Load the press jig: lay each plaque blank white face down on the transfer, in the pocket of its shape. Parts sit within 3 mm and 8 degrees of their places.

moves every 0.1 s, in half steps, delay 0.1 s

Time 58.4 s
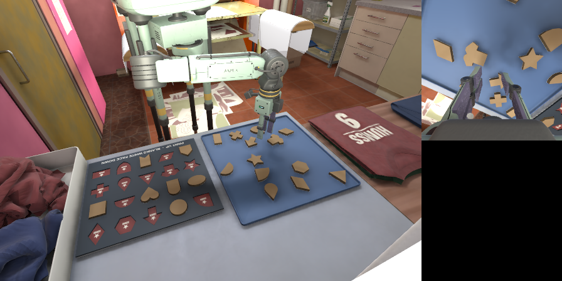C540 R549622407500600500437500423040e463560398

R595514555e604524486
R568518542501502498500e575512496
R538520523
R518518509
hold
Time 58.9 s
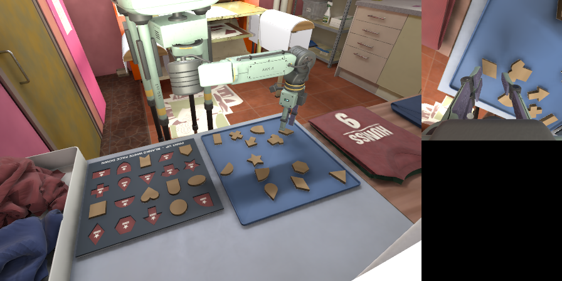C540 R568626418499600500435500424040e481565396

hold
hold
hold
R500514500
R498524499
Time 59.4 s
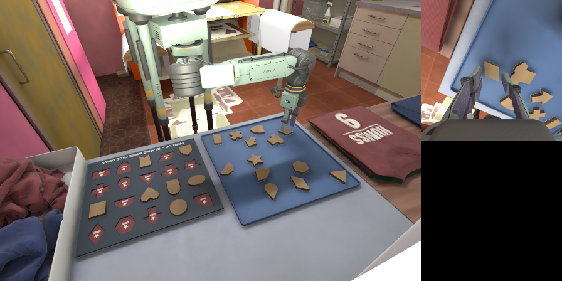C540 R569627418500600500435500424040e481565396

R498524499
R500516500500500500486
hold
hold
hold
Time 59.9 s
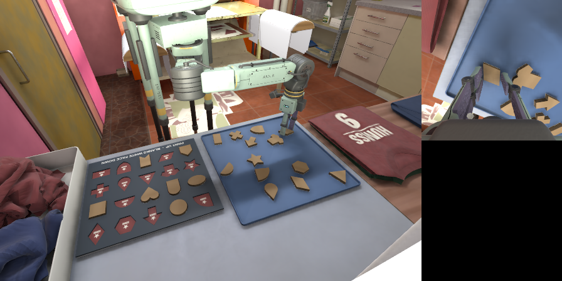C540 R569631418500600500435500424033e481567395

hold
hold
R500498500
R500484500
R498470499
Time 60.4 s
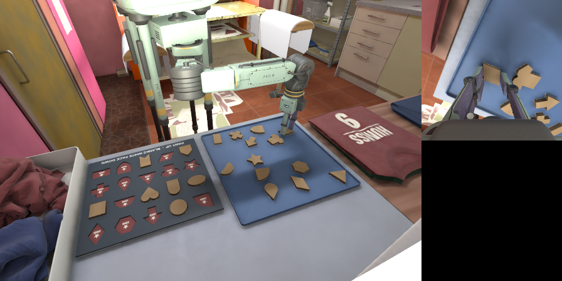C540 R569630418500600500435500424032e481567395

R491468495500502500500
R482474487500504500500e478478505
R458478472500510500500e453482504
R433480457500514500500e423492503
R410486440500518500500e403498506
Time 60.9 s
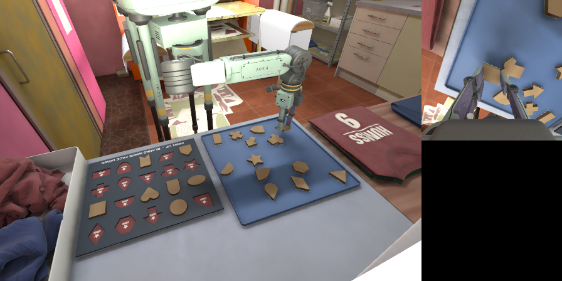C540 R560623412501600500430500428032e470563396

R396492432499522502500e389500512
R394496431501522503500e390504520
R393498430502522501500e395506527
R393502430500524500500e403508532
R391502429499524502500e407508537
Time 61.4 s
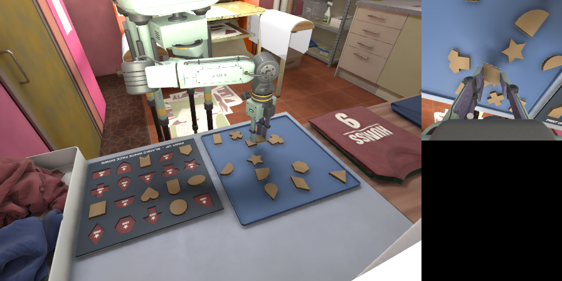C540 R530622393501600500416501445032e440564402

R394500431499522502500e418508539
R395500429499522502500e427508540
R392500427499524502500e433506541
R394500428500524500500e444506538
R393500430500522500500
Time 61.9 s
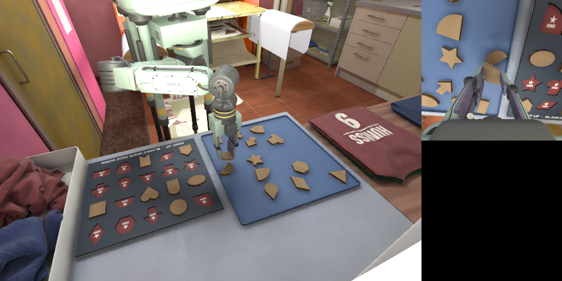C540 R501621373501600500406501465032e419567414

R394502431499522502500
R391500429499524502500e466506529
R394500428499522502500e474502524
R395500429499522502500e483502516
R395502429499522502500e489504510
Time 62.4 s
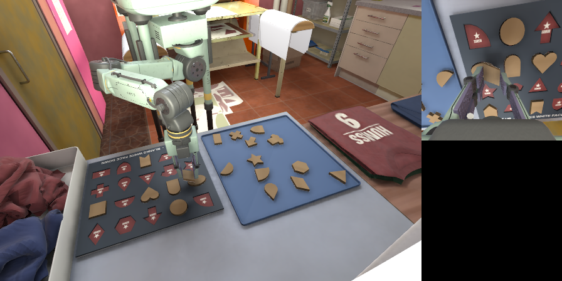C540 R471622354501600501401501486032e411569421

R394500431499522502500e494504506
R391500429499524502500e499508497
R394500428499524502500e508506491
R395502427499522502500e518504483
R396502428497522501500e523506477
